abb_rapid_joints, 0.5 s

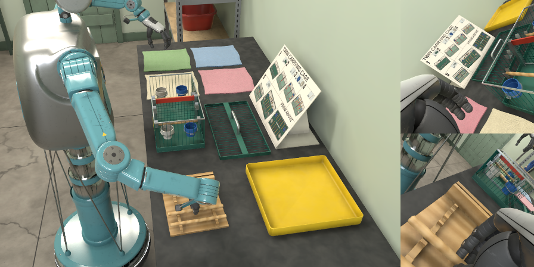R joints 7 63 -9 64 107 -84 -110, 323 -506 839, 1 5 -100, 14 99 5, 7, tips 15 35 124, 21 56 125, 4 56 125. L joints 66 84 -66 114 94 -46 -13, 446 340 1043, 7 -5 -100, -78 62 -9, 56, tips 15 -12 125, 21 -82 126, 4 -82 126. Torso joints 363. Base. Camera 26 -1385 1855, 27 75 -60, 94 -34 -1
T_ROB_R: MoveAbsJ [6.7,62.8,-8.9,64.2,106.6,-84.1,-109.7], vmax, fine, tool0;
T_ROB_R: g_MoveTo 6.6;
T_ROB_R: Set_thumb [15.4,34.7,124.1];
T_ROB_R: Set_index [20.9,56.2,125.3];
T_ROB_R: Set_middle [3.8,56.5,125.4];
T_ROB_L: MoveAbsJ [66.4,84.5,-66.3,114.3,94.3,-45.6,-13.2], vmax, fine, tool0;
T_ROB_L: g_MoveTo 55.5;
T_ROB_L: Set_thumb [14.7,-11.5,124.8];
T_ROB_L: Set_index [21.1,-81.9,125.6];
T_ROB_L: Set_middle [3.8,-82.1,125.9];
Set_torso [362.8];
Set_base [0.0,0.0,0.0];

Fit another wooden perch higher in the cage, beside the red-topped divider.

T_ROB_R: MoveAbsJ [-4.0,70.8,3.5,79.0,112.2,-85.3,-98.5], vmax, fine, tool0;
T_ROB_R: g_MoveTo 0.0;
T_ROB_R: Set_thumb [17.3,52.4,118.0];
T_ROB_R: Set_index [20.2,45.0,120.8];
T_ROB_R: Set_middle [4.3,49.7,122.4];
T_ROB_L: MoveAbsJ [66.4,84.6,-66.3,114.3,94.4,-45.6,-13.2], vmax, fine, tool0;
T_ROB_L: g_MoveTo 55.4;
T_ROB_L: Set_thumb [14.6,-11.7,124.8];
T_ROB_L: Set_index [21.1,-82.2,125.6];
T_ROB_L: Set_middle [3.8,-82.2,125.9];
